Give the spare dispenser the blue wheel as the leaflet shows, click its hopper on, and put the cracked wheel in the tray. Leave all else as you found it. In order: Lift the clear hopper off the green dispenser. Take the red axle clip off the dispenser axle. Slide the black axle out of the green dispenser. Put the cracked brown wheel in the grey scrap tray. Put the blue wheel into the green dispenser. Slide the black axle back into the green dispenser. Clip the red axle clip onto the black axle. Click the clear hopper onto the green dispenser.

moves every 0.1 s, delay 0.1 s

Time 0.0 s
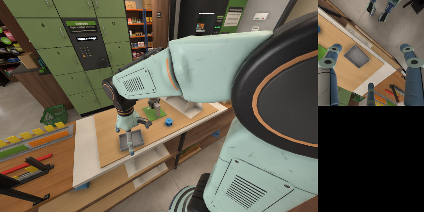C540 R472604323500600499423500436142t500418647i571541647m429541647e536510273 E461540

hold
R500496500
R499489501e500490500
R499485501e499483500
R499487502e499481501
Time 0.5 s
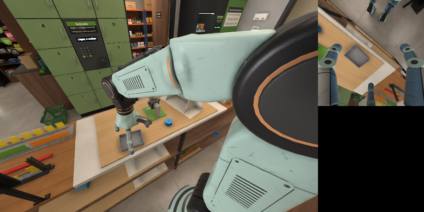C540 R471602324500600500423500436142t500418647i571541647m429541647e535510274 E461540

R500498501
R501501498
hold
hold
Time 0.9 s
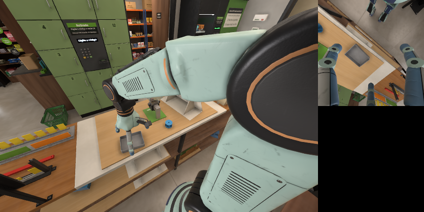C540 R471604324500600499423500436142t500418647i571541647m429541647e535510274 E461540

R500499501
hold
B502497497
B506490492
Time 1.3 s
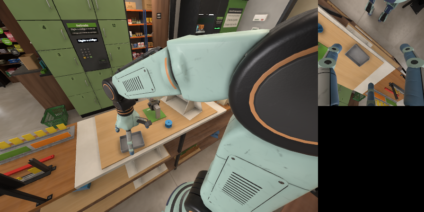C540 R472604324500600499423500436142t500418647i571541647m429541647e535509273 E461540

B510482485
B514476479
B516471475
B518467472
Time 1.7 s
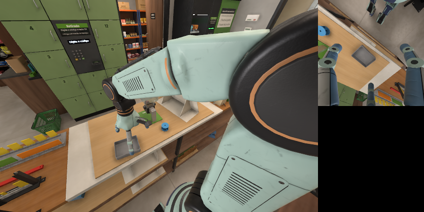C540 R472604324500600500423500436142t500418647i571541647m429541647e535509271 E461540

B518466472
B518467472
B517470474
B514475477
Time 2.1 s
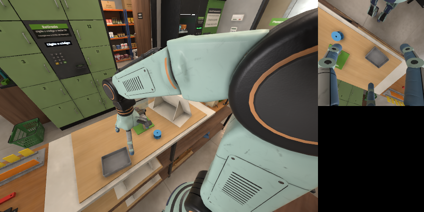C540 R471604324500600499423499436142t500418647i571541647m429541647e535510273 E461540

B511480482
B507487488
B503494495
hold
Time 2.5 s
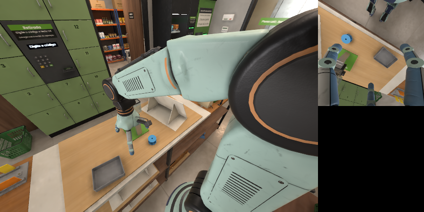C540 R471604324500600499423499436142t500418647i571541647m429541647e535510273 E461540

hold
hold
hold
hold
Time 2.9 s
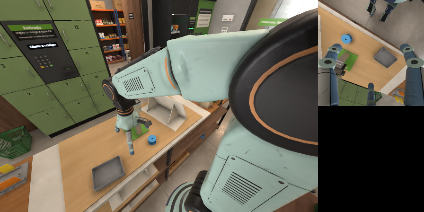C540 R472604324500600499423500436142t500418647i571541647m429541647e535509273 E461540

hold
hold
E507502
E529507
E561514
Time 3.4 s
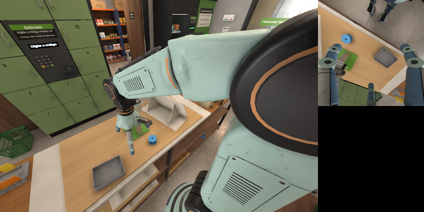C540 R475604325500600499421500439142t500418647i571541647m429541647e537509272 E463540

E591520
E608524
E605524
E584519
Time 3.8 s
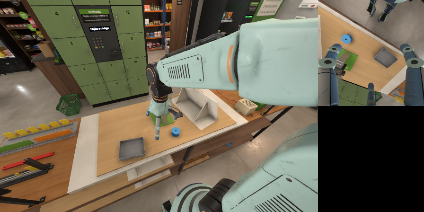C545 R515602329500600499403500476142t500418647i571541647m429541647e551508256 E486546

hold
hold
hold
hold
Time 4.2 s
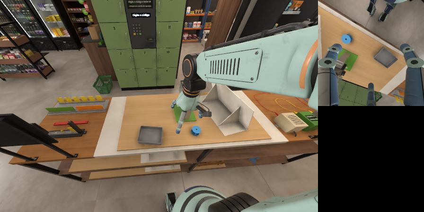C548 R532601326500600500400500493142t500418647i571541647m429541647e554507248 E496548

hold
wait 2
R505497514500510500500t500508500i493496500m507496500
R510495529500520500500t500512500i490494500m510494500
R514494540500527500500t500511500i490495500m510495500
